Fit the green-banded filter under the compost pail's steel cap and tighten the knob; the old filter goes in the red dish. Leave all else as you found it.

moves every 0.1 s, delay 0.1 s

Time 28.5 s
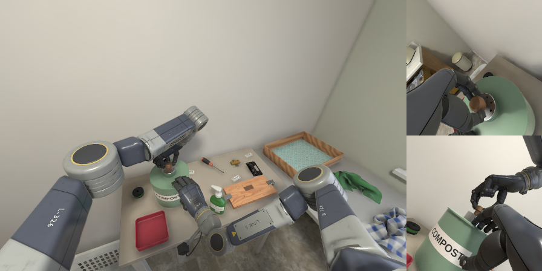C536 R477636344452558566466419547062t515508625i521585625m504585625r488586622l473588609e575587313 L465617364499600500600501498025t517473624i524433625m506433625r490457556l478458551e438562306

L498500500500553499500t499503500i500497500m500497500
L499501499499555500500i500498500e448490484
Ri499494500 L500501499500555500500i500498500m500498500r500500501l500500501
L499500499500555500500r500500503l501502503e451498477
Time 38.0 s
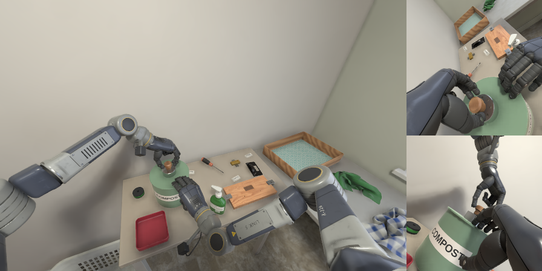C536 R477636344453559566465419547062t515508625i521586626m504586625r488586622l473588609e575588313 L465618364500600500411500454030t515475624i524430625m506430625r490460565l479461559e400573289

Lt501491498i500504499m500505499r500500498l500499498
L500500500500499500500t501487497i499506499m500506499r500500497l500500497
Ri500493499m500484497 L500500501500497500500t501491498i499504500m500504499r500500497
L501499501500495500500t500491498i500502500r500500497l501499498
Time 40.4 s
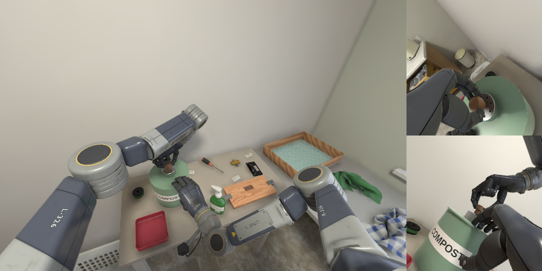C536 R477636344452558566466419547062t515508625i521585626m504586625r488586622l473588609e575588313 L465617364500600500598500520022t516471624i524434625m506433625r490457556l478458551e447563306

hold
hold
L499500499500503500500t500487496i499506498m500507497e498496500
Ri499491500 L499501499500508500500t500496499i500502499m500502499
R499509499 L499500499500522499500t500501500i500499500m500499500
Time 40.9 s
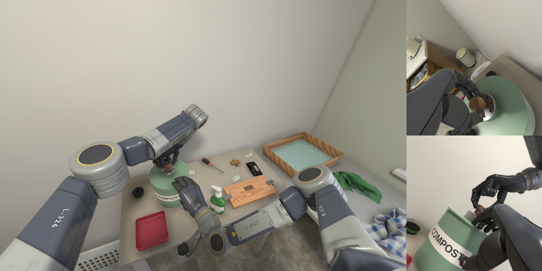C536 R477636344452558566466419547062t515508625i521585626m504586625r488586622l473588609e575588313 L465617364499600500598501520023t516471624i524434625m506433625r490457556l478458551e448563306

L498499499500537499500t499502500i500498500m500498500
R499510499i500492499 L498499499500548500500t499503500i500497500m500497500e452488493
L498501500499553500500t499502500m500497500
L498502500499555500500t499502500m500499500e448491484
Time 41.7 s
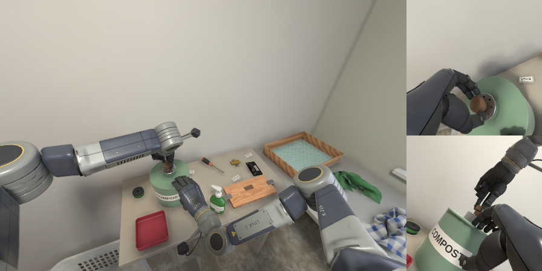C536 R477636344453558566466419547061t515508625i521584625m504585625r488586622l473588609e575588313 L465617364500600500543500410032t516476624i524430625m506429625r490458557l478458552e411556297

L500501500500546499500i499499500r500503504e472505480
L500500501500543499500r500503504l501502505
Ri500493501 L499500501500540499500r500501504
Rm501483498 L499500501500538499500r500500502l500501503e491522494
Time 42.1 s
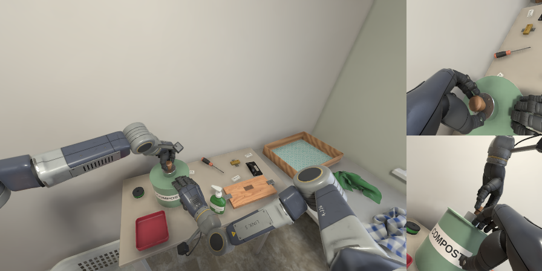C536 R477636344453558566466419547061t515508625i521585625m504585625r488586622l473588609e575588313 L465617364499600500472500404033t515477624i524429625m506429625r490460561l479460556e398559288

L499500501500538499500r500500502
Ri501493500m501483497 L499500501500540500500r500500502
L500501500500539500500
L500501500501526500500e511511508
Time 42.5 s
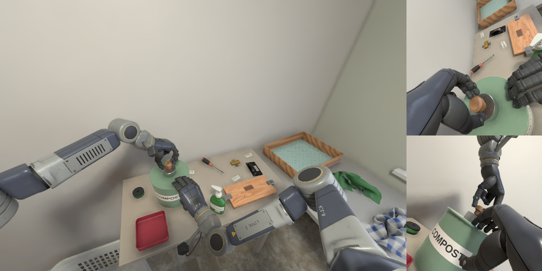C536 R477636344453558566466419547062t515508625i521585626m504585625r488586622l473588609e575588313 L465617364500600500420500441033t515477624i523429625m506429625r490460565l478461559e399572289

Rm500483497 L500501499501510500500
L500500499
Lt500498500i500502500m501502500
Ri499493499 Lt500496500i500501500
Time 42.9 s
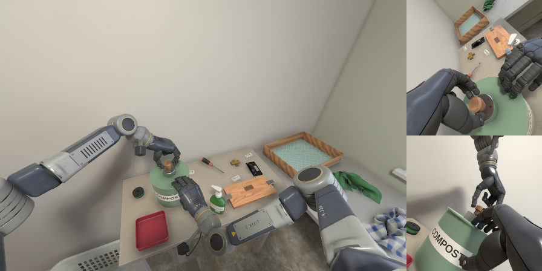C536 R477636344453558566466419547062t515508625i522585626m504585625r488586622l473588609e575588313 L465617364500600500411500454033t515477624i523429625m506429625r490460565l478461559e400572289

Lt500499500i500501500
Lt500495500i500502500m500502500
Lt501489498i500505499m499505499r500499498l501499498
L500500500500498500500t501483496i499508499m499507498r500500497l501499497
Ri500493500 L500500500500496500500t501482494i499508498m500508497r500500497
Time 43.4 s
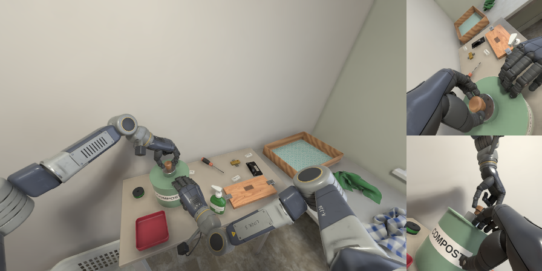C536 R477636344453558566466419547062t515508625i521585625m504585625r488586622l473588609e575588313 L465617364500600500411500454025t516473624i523433625m506432625r490460564l479461558e400572289

L501499500500494500500m500507497r500500497l501500498
L501497500500491500500t501481495i499509498m500510497r500500497l500500498
L500497500500480500500t502481495l500500498e493486496
L500497500500468500500t502481494i499509498r500500497l500500498
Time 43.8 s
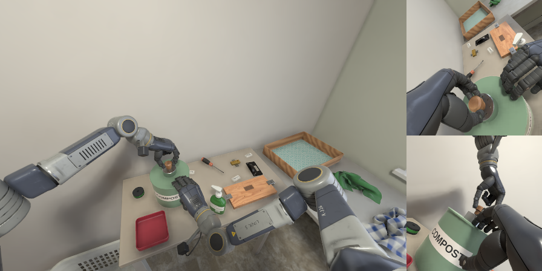C536 R477636344453558566466419547062t515508625i521585625m504585625r488586622l473588609e575588313 L465617364500600500416500446023t515472624i523434625m506433624r490460561l479460555e399571288

L500497500500463500500l500499498
L500498500500462500500
L500498500500461500500t502481494r500499498l500499498
L500498500500459500500
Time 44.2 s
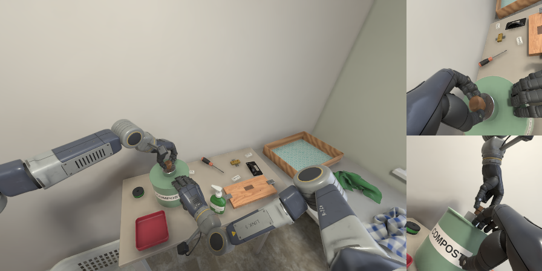C536 R477636344453558566466419547062t515508625i521585625m504585625r488586622l473588609e575587313 L465617364500600500453500411023t515471624i523434625m507433625r490460558l479459553e397561286

Ri500493501m501484498 L500498500500457500500
L500498500500454500500r499499499l500499499
L500498500500450500500
L500498500500446500500e543497524
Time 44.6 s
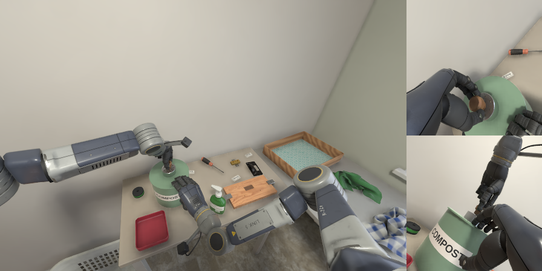C536 R477636344453558566466419547062t515508625i521586626m504586625r488586622l473588609e575587313 L465617364500600500516500401023t516471624i523434625m507433625r490459557l478459551e405554292

Ri500492500 L500498500500445500500i499510497m499510496r500498499
L499497500500445500500e552506521
Ri500492499m500483497 L499497499500444500500
L499497499500446501500e553511512
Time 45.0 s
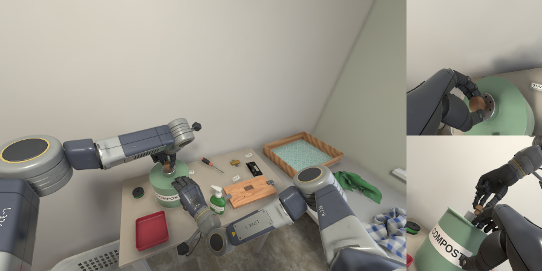C536 R477636344453558566466419547062t515508625i521586626m505586625r488586622l473588609e575588313 L465617364501600500583499444023t516471624i524434625m506433625r490457556l478458551e425556302

L499498499500451501500
Ri499492500 L499497498500460500500
L499496498500477500500
Ri499493500
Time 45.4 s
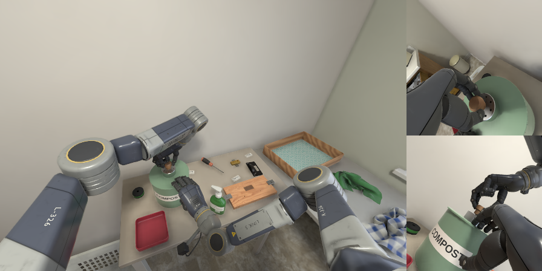C536 R476636344453558566466419547062t515508625i521585625m504585625r488586622l473588609e575588313 L465617364500600500599500514023t516471624i524434625m506433625r490457555l478458551e445561306

hold
L499500500
Rm500483498
hold
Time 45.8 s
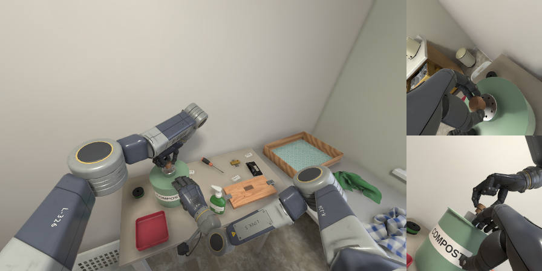C536 R477636344453558566466419547062t515508625i521585625m504585625r488586622l473588609e575588313 L465616364500600500598500520023t516471624i524434625m506433625r490457555l478458551e448561306

L499500499
hold
L498493498500501500500
Ri500493500 L496483496500502500500
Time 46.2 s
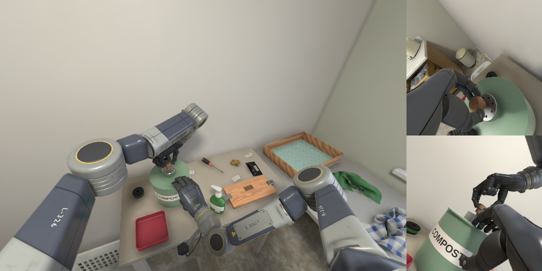C536 R476636344453558566466419547062t515508625i521585625m504586625r488586622l473588609e575588313 L465616364500600500598500520023t516472624i524434625m506433625r490457555l478458551e447561306

L491483490500506500500e477486498
L484491481499512500500e459482494
Ri501492500 L478500474499516500500e451487492
L477506472499517500500e451492488
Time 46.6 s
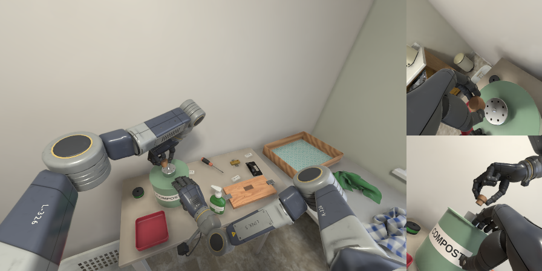C536 R476636344452558566466419547062t515508625i521585625m504586625r488586622l473588609e574588313 L461610360499600500600501510023t516471624i524434625m506433625r490457555l478458551e437555305

L479512472499518500500
L480515473499518500500
Rm500483497 L481519475499518500500
L481523477499518500500
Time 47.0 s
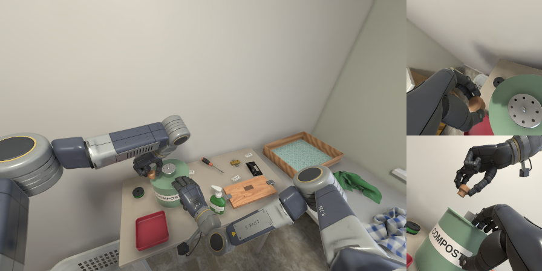C536 R477636344453558566466419547062t515508625i521585625m504586625r488586622l473588609e575588313 L451616346499600500598501480023t516471624i524434625m506433625r490457555l478458551e413554297

L482525477498518500500
Ri500492500 L483525477498518501500e472503482
L483526478499518501500e474502481
L482526478500518500500e473503478
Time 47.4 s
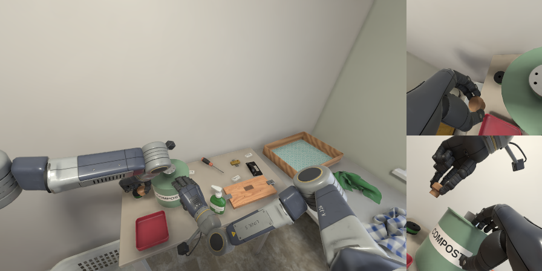C536 R477636344453558566466419547062t515508625i521585625m504585625r488586622l473588609e575588313 L443627336498600498588501453023t516471624i524434625m506433625r490457555l478458551e400556289

L482526477499518500500e474503477
L483526477499517500500
L483527478499517500500t500481494
L483528479499517500500
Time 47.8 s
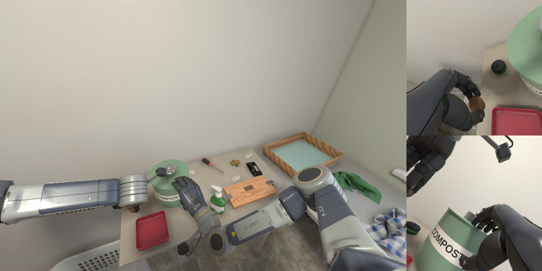C536 R477637344453558566466419547062t515508625i521585625m504585625r488586622l473588609e575588313 L436637328498600498575500434023t516471624i524434625m506433625r490457555l478458551e392558281

L486530482500515500500e485507480
L491532487500510500500e491510489
Ri500493500m501483498 L495531492500506500500e497517496
L498525498e499516501
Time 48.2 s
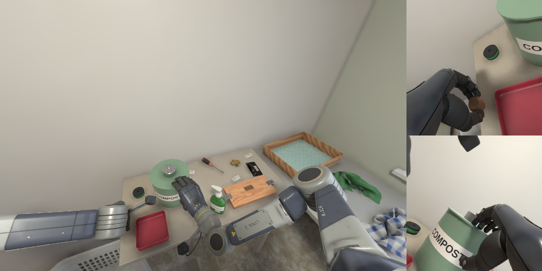C536 R477636344453558566466419547062t515508625i521585625m504585625r488586622l473588609e575588313 L431650320497600498559500419023t515471624i524434625m506433625r490457555l478458551e385561273

L500516500
L500507500
Ri499492500
hold
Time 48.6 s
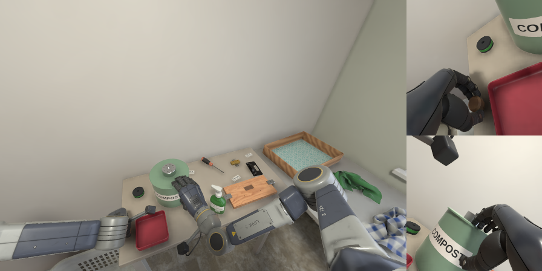C536 R477636344453558566466419547062t515508625i521585625m504586625r488586622l473588609e575588313 L430658319497600498557500418023t515471624i524434625m506433625r490457555l478458551e385566273

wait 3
L500500501
Ri500492500
hold
hold
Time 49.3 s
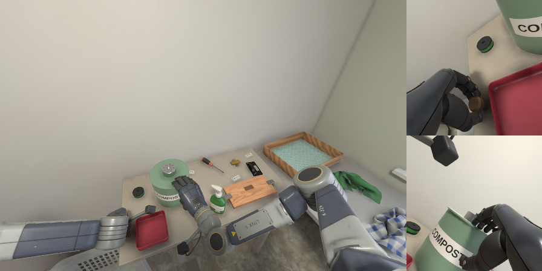C536 R477636344453558566466419547062t515508625i521585625m504586625r488586622l473588609e575588313 L430658319497600498557500418023t515471624i524434625m506433625r490457555l478458551e385566273

L500501500
L500503500
L500504500
L501504500t502481494i498510497
L501504500
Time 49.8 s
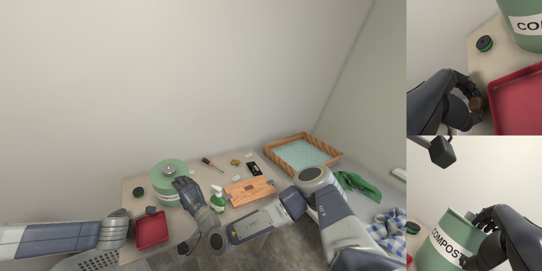C536 R477636344453558566466419547062t515508625i521585625m504586625r488586622l473588609e575588313 L430659320497600498557500418022t515471624i524435625m506433625r490457555l478458551e385567273

Rm500483497 L500500500
hold
hold
hold
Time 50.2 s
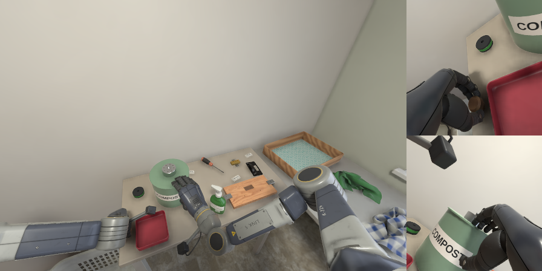C536 R477636344453558566466419547062t515508625i521585625m504585625r488586622l473588609e575588313 L430659320497600498557500418022t515471624i523434625m506433625r490457555l478458551e385567273

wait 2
L501500500500502500500t502483495i499508498
L501500500500503500500t501492498i499504499m500504499
L500500500500503500500t500501500i500499500m500499500
L500499500500503500500t500502500i500498500m500498500
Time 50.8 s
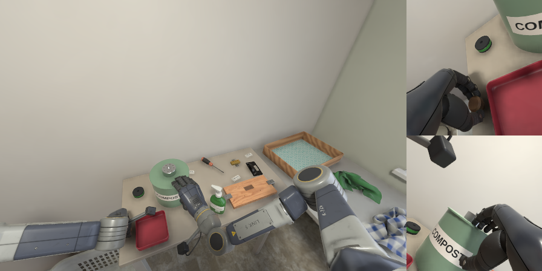C536 R477636344453558566466419547062t515508625i521585625m504585625r488586622l473588609e575587313 L430659320497600498555500417023t515472624i523434625m506433625r490457555l478458551e385567273

L500491500500502500500t500502500i500497500m500497500
L501480500t500499500i500500499m500500499
L503467503501502497500t500502500i500498500m500498500e496474491
L505458508503503494500t500512500i500489500m500489500r500501502l500501501e494467485
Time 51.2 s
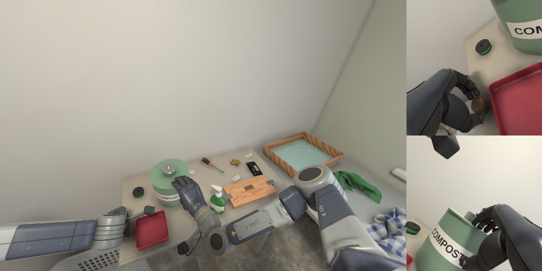C536 R477636344453558566466419547062t515508625i521585625m504585625r488586622l473588609e575587313 L430653320498600498553500415027t515474624i523432624m506431624r490457555l478458551e383560270

L509456513504504492500t500520500i500480501m500481501r500502506l501502505e493468482
L513457517504505490500i500484500m501485500r500501504l500502504e495478482
Rm500483498 L517461522504505489500r500501506l501502506e493496484
L519465527505505489500i500498500r500501505e495504491
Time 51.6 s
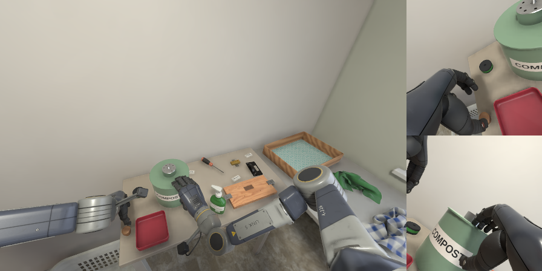C536 R477636344453558566466419547062t515508625i521585625m504585625r488586622l473588609e575588313 L434636325509600503548499412061t515490624i523415625m506415625r490459560l478460555e381551264

L522471530505505489500m500499500r500501505l501500504e500503501
L524476533505505489500r500500502l500500502e504502509
L527481535505504489500r500500501e506506515
L527484537505504489500e509509519
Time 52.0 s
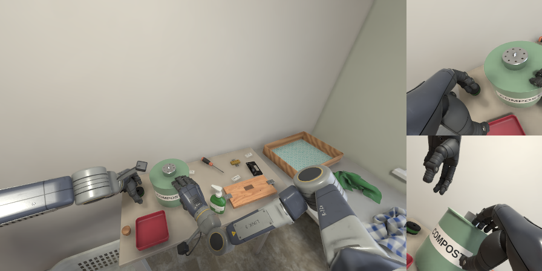C536 R477636344453558566465419547062t515508625i521585625m504585625r488586622l473588609e575587313 L444622338525596509540498409066t515494624i523413625m506412625r490460565l479461559e381551264

L528486537505505490500e511510521
L527487537505504490500e511512521
L526491535505504490500e513513521
L524496532504504491500
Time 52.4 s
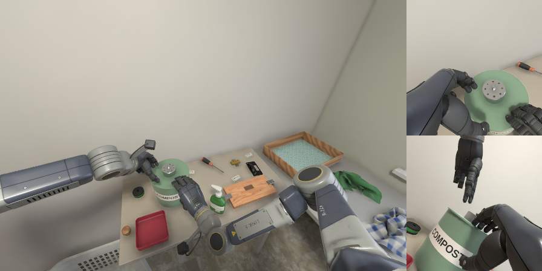C536 R477636344453559566465419547062t515508625i521585625m504585625r488586622l473588609e575588313 L458615357543589514533499406066t515494624i523413625m506412625r490460566l478461559e387557275

L516506520503502495500
Rm501483497 L507513509502501498500
L501511502
R500509499 L500504500
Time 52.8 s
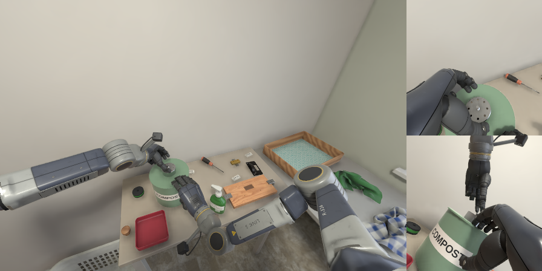C536 R476635344453558566466419547062t515508625i521585625m504586625r488586622l473588609e575587313 L464617364549586515530500405066t515494624i523413625m506412625r490460566l478461559e389561279

Ri500492499
hold
L500501499
L500507500
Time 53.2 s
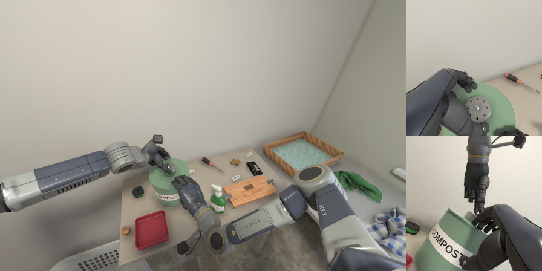C536 R477635344453559566466419547061t515508625i521585625m504585625r488586622l473588609e575587313 L464618364549586515530500405066t515494624i523413625m506412625r490460566l478461559e389562279

L500513500
Ri500493500 L500515500
L500514500t500495500i500504500m500504500
L500508500t500488500i500512500m500512500e500504500
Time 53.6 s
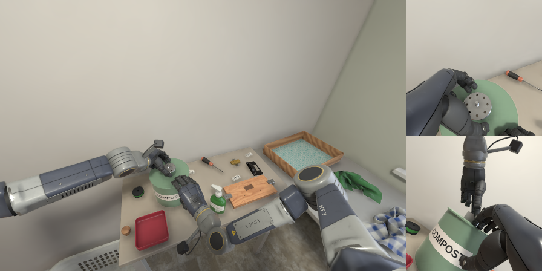C536 R477635344453559566466419547061t515508625i521585625m504585625r488586622l473588609e575587313 L464624365549586515530500405065t515493624i523413625m506413625r490460566l478461559e389566279

Rm500484498 L501503500t500494500i500503500m500502500e501501501
Ri500493501 Lt500501500i500502500m500502500e501500501
Lt500495500i500502500m500502500
Rm500484498 L500501500t501486499i500508499m500508499r500500498l501499498
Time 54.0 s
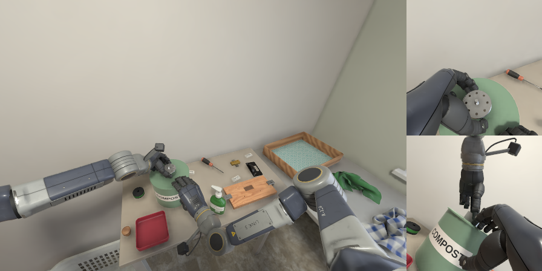C536 R477637344453559566466419547062t515508625i521585626m504585625r488586622l473588609e575588313 L464626365549586516530500405055t515489624i523419625m506419625r490460566l478461559e390568279

Ri500493500 Lt501478497i499511499m500511498r500500497
Lt501478497i499511499l501500497
Rm501484498 Lt501477497i499512499m500511498r500500497l501500498
L500498500t502478496r500500497l500500498
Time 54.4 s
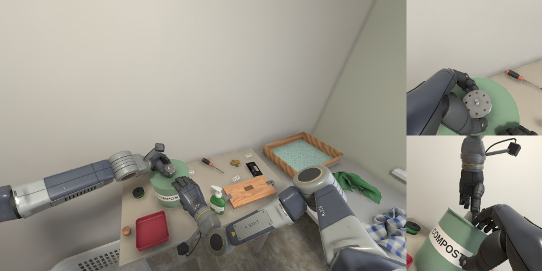C536 R477637344453559566466419547062t515508625i521585626m504585625r488586622l473588609e575588313 L464626365549586515530500405051t515487624i524421625m506420625r490460562l479461556e390568279

L500489500l500500498
Re499501501 L499477499500499499500r500500497l500500498e498484498
L491467494500498500500e492476490
L480466487500497500500i499512498r500499497l500499498e487477481
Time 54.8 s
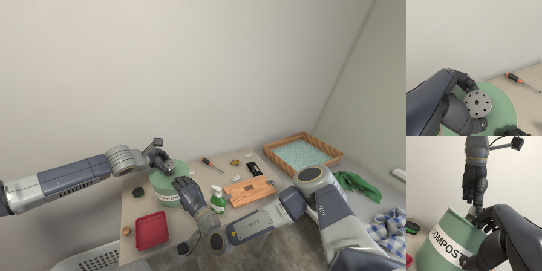C536 R477636344453558566466419547062t515508625i521586626m504586625r488586622l473588609e575587313 L464619364549585516531500405051t515486624i524421626m507420625r490460560l479460554e389564279

Ri499493499 L467480480500495500500e480484469
R500509499m500484497 L458499474500493500500e477497462
L455512472500492500500r499499499l500499498e478505459
L457520473500492500500e482511461
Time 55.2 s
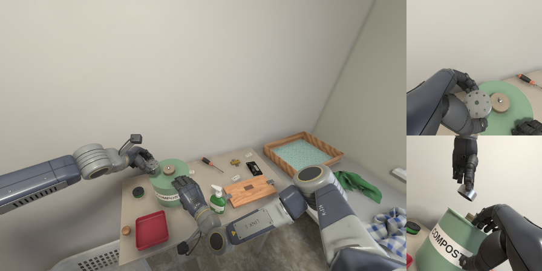C536 R477636344453559566465419547062t515508625i521585625m504585625r488586622l473588609e575587313 L448613355547586521539500408051t515487624i524421625m507421625r490459557l479459553e381558266

Rm500485498 L463530476499492500500e485520464
Re500503500 L468537480500492500500t502477496r500499499e490527470
L473543483500492501500
Ri500493500 L478546486499492501500
